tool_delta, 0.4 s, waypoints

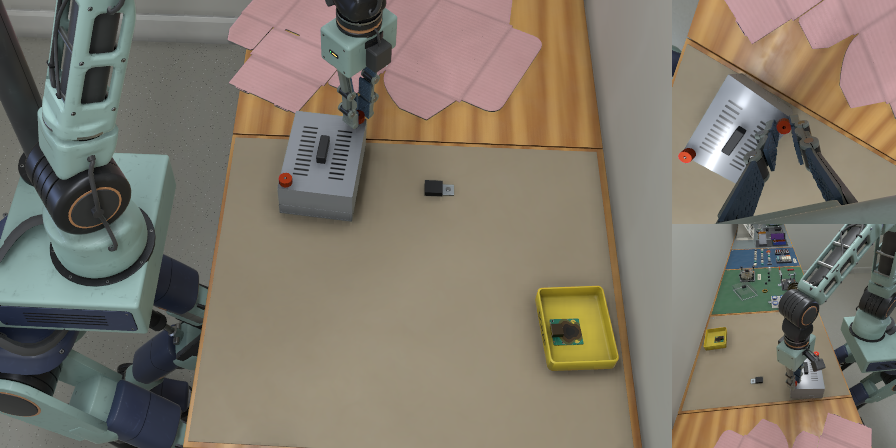R 23 1078 951, 0 100 0, 74 0 68, 19. Base. Camera 1176, -1 82 57, 100 1 0

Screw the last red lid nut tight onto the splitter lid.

R500500506500500512482 B499500500
